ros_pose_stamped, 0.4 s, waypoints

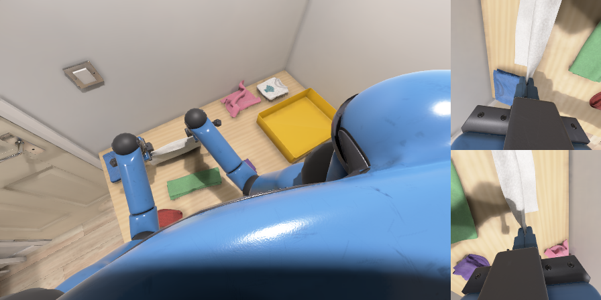R 526 -91 162, 33 0 -94, 94 -1 33, 5. L 528 142 162, 33 0 -94, -94 1 -33, 5. Base. Camera 87 -27 851, 40 -19 -89, -43 -90 0
right_pose: {position: {x: 0.5262, y: -0.0909, z: 0.1620}, orientation: {x: 0.700, y: 0.694, z: 0.119, w: 0.121}}
right_gripper: {position: 0.0048}
left_pose: {position: {x: 0.5276, y: 0.1423, z: 0.1624}, orientation: {x: -0.695, y: 0.699, z: -0.119, w: 0.119}}
left_gripper: {position: 0.0047}
base: {forward: 0.0000, left: 0.0000, turn_left: 0.000}

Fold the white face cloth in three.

right_pose: {position: {x: 0.4828, y: -0.0908, z: 0.1198}, orientation: {x: 0.706, y: 0.700, z: 0.072, w: 0.073}}
right_gripper: {position: 0.0058}
left_pose: {position: {x: 0.4840, y: 0.1427, z: 0.1201}, orientation: {x: -0.701, y: 0.705, z: -0.075, w: 0.074}}
left_gripper: {position: 0.0056}
base: {forward: -0.0002, left: -0.0002, turn_left: 0.000}
